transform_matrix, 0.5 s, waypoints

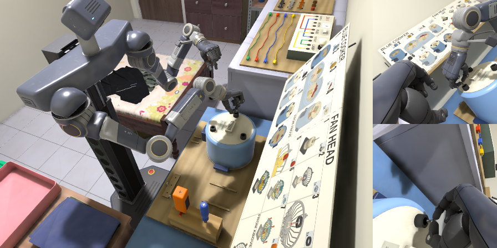R 528 222 205, 49 -8 -87, 17 99 0, 0, tips 18 35 106, 19 54 108, 7 44 64, -10 42 58, -21 41 53. L 364 360 313, 50 -36 -79, -64 46 -62, 22, tips 15 -21 124, 15 -73 126, 7 -44 74, -10 -40 66, -21 -40 59. Base. Camera 758 -603 1003, -37 60 -71, 90 42 -10
right matrix: -0.854 0.172 0.491 0.528 0.150 0.985 -0.084 0.222 -0.498 0.002 -0.867 0.205; gripper: 0.000; thumb: 0.018 0.035 0.106; index: 0.019 0.054 0.108; middle: 0.007 0.044 0.064; ring: -0.010 0.042 0.058; little: -0.021 0.041 0.053
left matrix: -0.587 -0.637 0.500 0.364 -0.810 0.463 -0.361 0.360 -0.001 -0.616 -0.787 0.313; gripper: 0.022; thumb: 0.015 -0.021 0.124; index: 0.015 -0.073 0.126; middle: 0.007 -0.044 0.074; ring: -0.010 -0.040 0.066; little: -0.021 -0.040 0.059
base: 0.000 0.000 0.000

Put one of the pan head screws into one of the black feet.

right matrix: -0.854 0.172 0.491 0.528 0.151 0.985 -0.083 0.222 -0.498 0.003 -0.867 0.194; thumb: 0.018 0.039 0.104; index: 0.020 0.051 0.105; middle: 0.007 0.045 0.065; ring: -0.010 0.041 0.058; little: -0.021 0.040 0.053
left matrix: -0.587 -0.637 0.500 0.364 -0.809 0.464 -0.360 0.360 -0.002 -0.616 -0.788 0.313; gripper: 0.023; thumb: 0.016 -0.021 0.124; middle: 0.007 -0.044 0.075; ring: -0.010 -0.040 0.065
